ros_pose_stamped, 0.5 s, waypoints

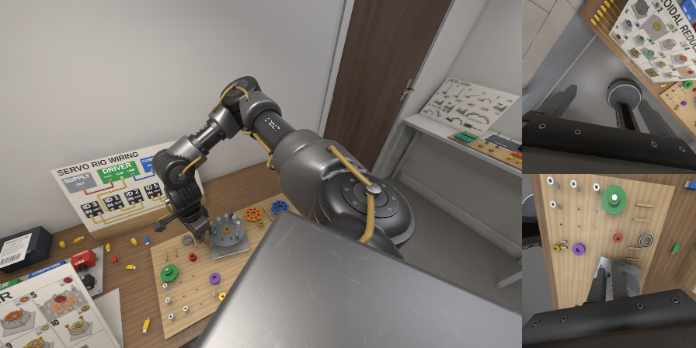R 449 -289 150, 0 0 -100, 98 -21 0, 12. L 522 359 445, 0 0 -100, 0 -100 0, 110. Base. Head -60 42. Camera 92 -73 753, 37 -64 -67, -87 -50 0
right_pose: {position: {x: 0.4488, y: -0.2887, z: 0.1496}, orientation: {x: -0.777, y: -0.630, z: -0.002, w: 0.001}}
right_gripper: {position: 0.0117}
left_pose: {position: {x: 0.5217, y: 0.3591, z: 0.4446}, orientation: {x: 1.000, y: 0.000, z: -0.001, w: 0.000}}
left_gripper: {position: 0.1100}
base: {forward: 0.0000, left: 0.0000, turn_left: 0.000}
head: {pan: -1.047, tilt: 0.732}

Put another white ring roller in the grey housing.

right_pose: {position: {x: 0.4636, y: -0.3698, z: 0.1367}, orientation: {x: -0.744, y: -0.668, z: 0.001, w: 0.000}}
right_gripper: {position: 0.0068}
left_pose: {position: {x: 0.5214, y: 0.3595, z: 0.4449}, orientation: {x: 1.000, y: 0.000, z: 0.000, w: 0.000}}
base: {forward: -0.0001, left: 0.0000, turn_left: 0.000}
